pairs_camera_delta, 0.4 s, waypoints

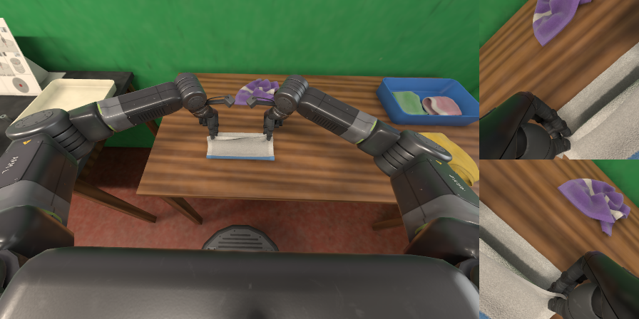R 110 -91 647, -1 76 65, -8 -64 76, 0, tips 15 39 125, 25 50 126, 6 49 125, -10 43 56, -22 42 51. L -102 -96 649, 0 76 65, -13 64 -76, 0, tips 15 -39 126, 24 -52 126, 7 -51 126, -10 -43 56, -22 -42 51. Base. Camera 567, 0 -50 -87

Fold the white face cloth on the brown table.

R: position x=+1 y=-12 z=+29 rotation rx=-2.0 ry=+0.2 rz=+0.1 grip=+1 thumb thumb_x=+5 thumb_y=+38 thumb_z=-19 index index_x=-7 index_y=-18 index_z=-9 middle middle_x=-1 middle_y=-17 middle_z=-11 ring ring_x=-1 ring_y=+0 ring_z=+0 little little_x=+0 little_y=+0 little_z=+0 | L: position x=-1 y=-13 z=+29 rotation rx=-2.2 ry=-0.3 rz=+0.1 thumb thumb_x=+5 thumb_y=-40 thumb_z=-21 index index_x=-5 index_y=+18 index_z=-8 middle middle_x=-2 middle_y=+17 middle_z=-10 ring ring_x=+0 ring_y=+0 ring_z=+0 little little_x=+1 little_y=+0 little_z=+1 | base forward=+0 left=+0 turn_left=+0.0
